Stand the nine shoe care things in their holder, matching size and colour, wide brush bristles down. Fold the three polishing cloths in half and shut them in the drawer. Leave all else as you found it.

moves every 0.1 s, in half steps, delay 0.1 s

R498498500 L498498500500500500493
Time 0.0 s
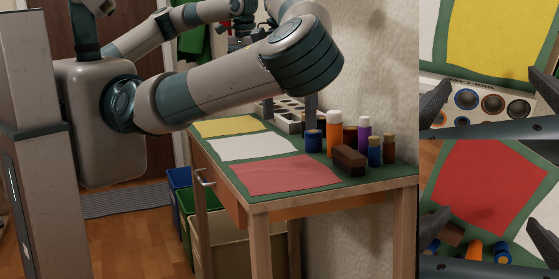C516 R539570525500600500444500583128e532522443 L525572638500600500444500583128e460516692

L504498491500502498500
L513498476501506496484
L527498454503510494500
L541498436503514493486
L552498420504518491500
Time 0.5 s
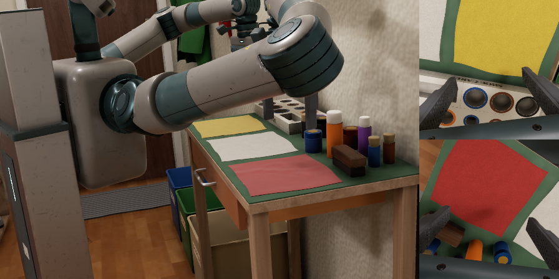C516 R539570525500600500444500583128e532522443 L528572632502600501448500585096e463516689

L558500411504520489485
L558500407504520489500e559492424
L558498407504520489485
L560498408505520487500
L559498405505520487486
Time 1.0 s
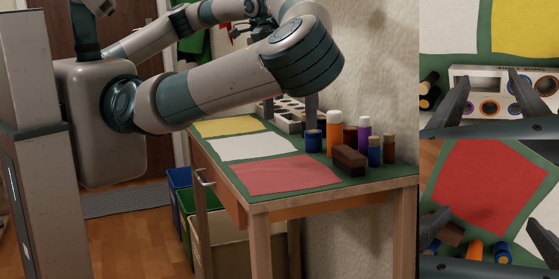C516 R539570525500600500444500583128e532522443 L542572612510599504462501592064e476514673

L559498405505520487500
L559498405504520489495
L555506415504518491500e540504416
L544518427501512492500
L533526445501508494500
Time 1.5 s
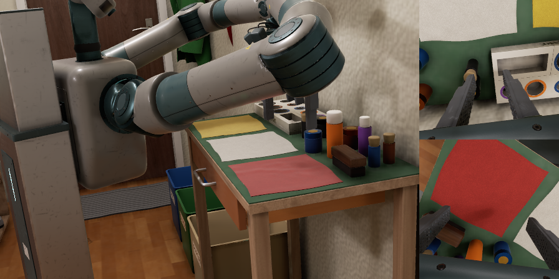C516 R539570525500600500444500583128e532522443 L555573591518598505476500597045e487515654

L519526463
L510518480
L504508491
hold
hold
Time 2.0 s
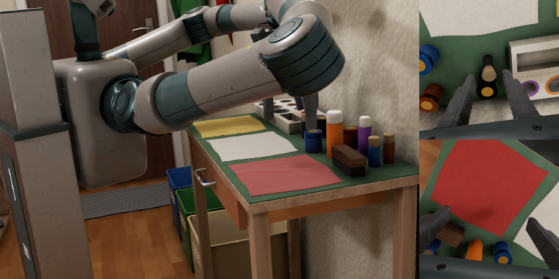C516 R539570525500600500444500583128e533522443 L559578584520598505478500598045e491518646

hold
hold
L496498501
L494496501
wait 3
L498506502
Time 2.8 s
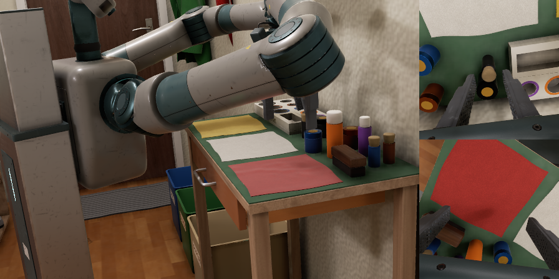C516 R539570525500600500444500583128e533522443 L559578584520598505478500598045e490517646

L498516502
L498530502
L498538500
L500542500
L500538500
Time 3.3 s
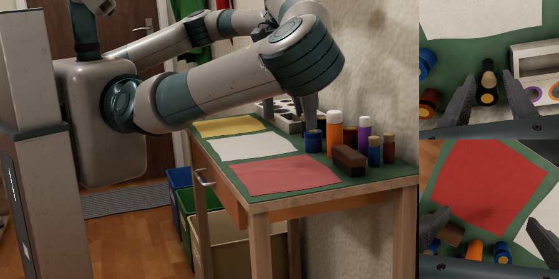C516 R539570525500600500444500583128e533522443 L559584584520598505478500598045e491520647

L498528500
L498520502500498500500
L498510502
hold
hold
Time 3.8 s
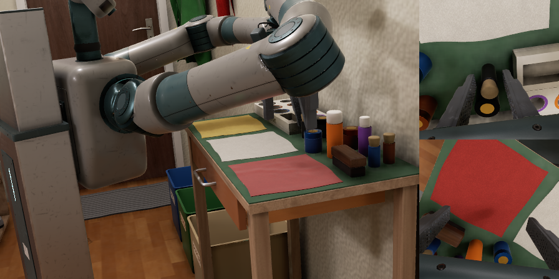C516 R539570525500600500444500583128e533522443 L559589584520598505477500597045e492524647

hold
L498498502500500500492
hold
L498498500500500498492
hold
L496498499500500500492
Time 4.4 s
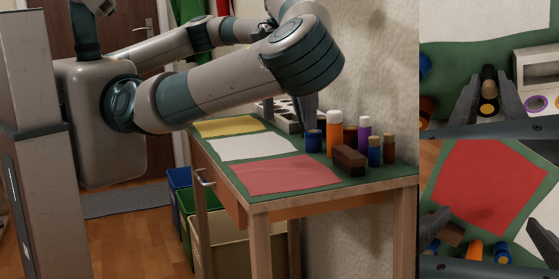C516 R539570525500600500444500583128e533522443 L559589584520598505477500597029e492524647

hold
L498498502500500500492
hold
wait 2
L498480500e497488495
L498458500e496478491
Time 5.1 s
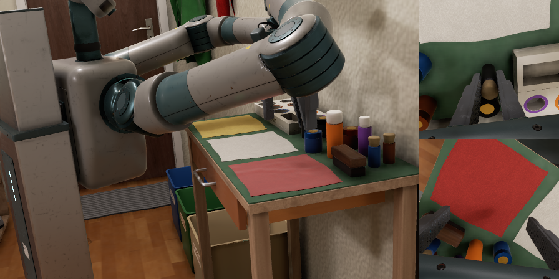C516 R539570525500600500444500583128e533522443 L559589584520598505477500597025e492524647

L498432502e492464490
L496420509e489460494
L496428534e483466513
L495448560e479480537
L496472587e475494558
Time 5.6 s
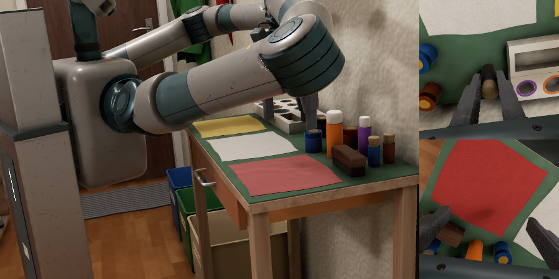C516 R539570525500600500444500583128e533522443 L559576586520598505477500597025e490517647

L497486603e473504568
L495496613e470510574
L495498615e468512573
L495498613e467512569
L495498613e465512565
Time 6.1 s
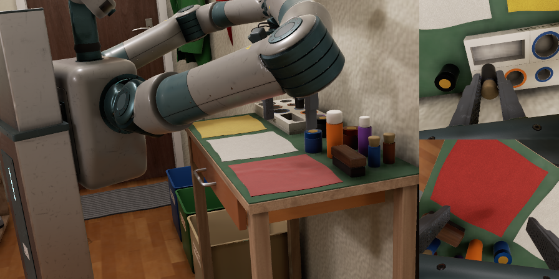C516 R539570525500600500444500583128e532522443 L559573609520598505477500597025e483516663

L495500613e464514562
L495500613e465514558
L495500613e465514554
L495498613e464512550
L495498613
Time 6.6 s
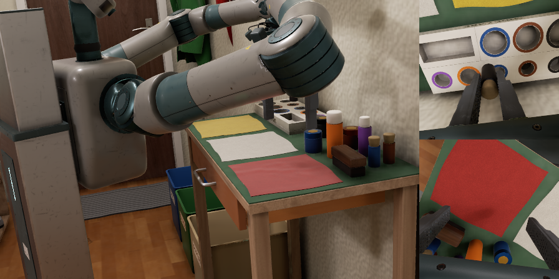C516 R539570525500600500444500583128e532522443 L559573634520598505477500597025e475519678

L495498615
L495498615
L495500611
L495510589
L496524564
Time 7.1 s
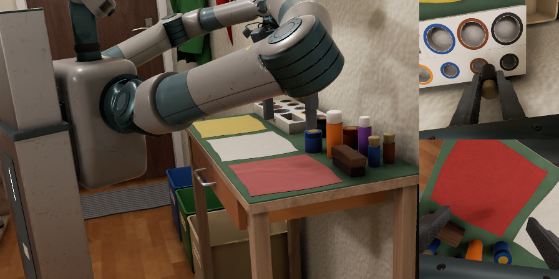C516 R539570525500600500444500583128e532522443 L558573660520598505478500597025e467522688

L498530534
L497530516e497512507
L497520504e500506502
hold
hold
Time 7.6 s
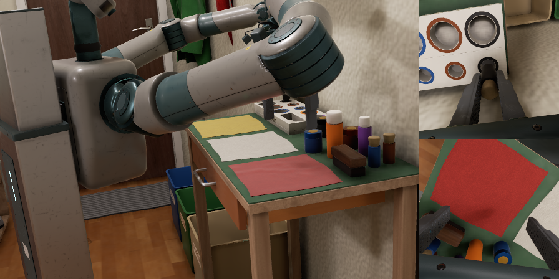C516 R539570525500600500444500583128e532522443 L558579669520598505477500597025e464526692

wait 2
L496500501
L494502501
L494506501
L496508499
L498510500
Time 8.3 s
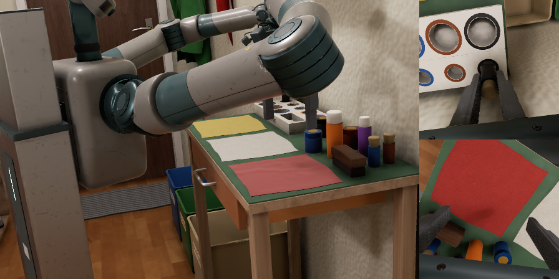C516 R539570525500600500444500583128e532522443 L558581669520598505477500597025e464526692

L498510500
L498510500
L498510502
L498510502
L496510499
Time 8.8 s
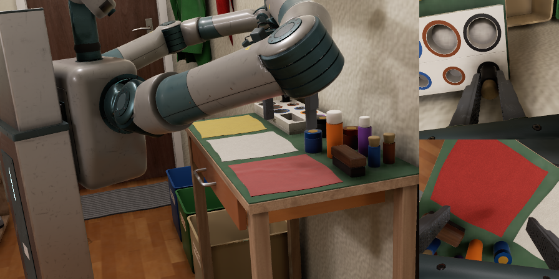C516 R539570525500600500444500583128e532522443 L558583669520598505477500597025e464528693

L496512499
L498512500
L498512500
L498510500
hold
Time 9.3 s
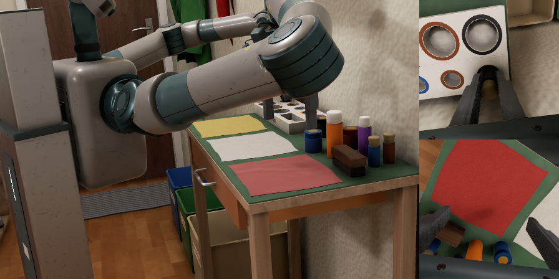C516 R539570525500600500444500583128e532522443 L558586669520598505477500597025e464530693

hold
L498498502500500500500
hold
hold
L498498500
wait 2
L498498500500500500519
hold
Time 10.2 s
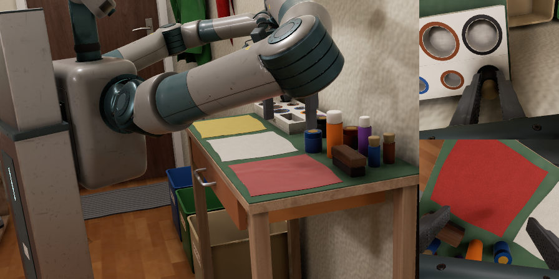C516 R539570525500600500444500583128e532522443 L558586669521598505477500597025e464530693

hold
hold
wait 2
L496480501
L496460499498502500500
L499434496
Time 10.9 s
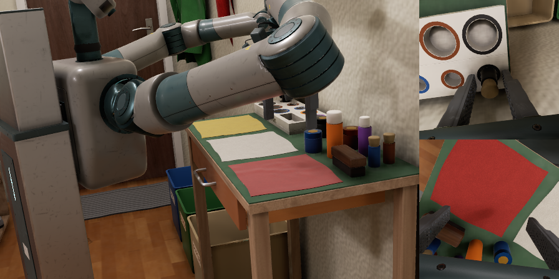C516 R539570525500600500444500583128e532522443 L558585669520598505477500597044e464529693

L498424487500502500503
L504436460
L509460430500500500500
L514484405e537480454
L516494393500500500504
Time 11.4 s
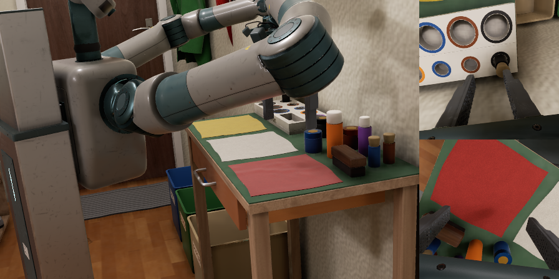C516 R539570525500600500444500583128e532522443 L559572660520598504478500598047e467523689

L515498389
L515500387
L515498389
L515498389498500500504
L515498389e544492431
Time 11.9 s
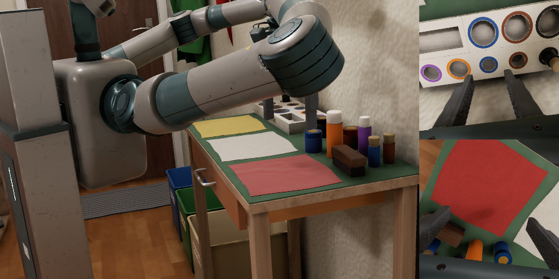C516 R539570525500600500444500583128e532522443 L563572635520598505478500598055e476520676

L515500387e543490425
L515500387
L515500387500500500504
L515498389
L515498389
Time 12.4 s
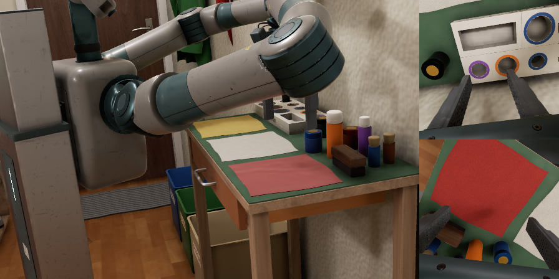C516 R539570525500600500444500583128e532522443 L567573609520598504478500598059e485518659

L515498389
L514502393e530500408
L510518416
L506534446500500498503
L503540476
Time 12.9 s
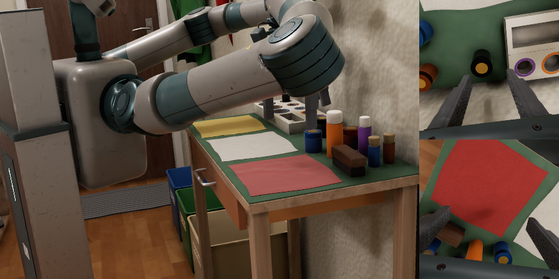C516 R539570525500600500444500583128e533522443 L570575586520598505478500598059e492518640

L500536492
L496522497
hold
hold
hold
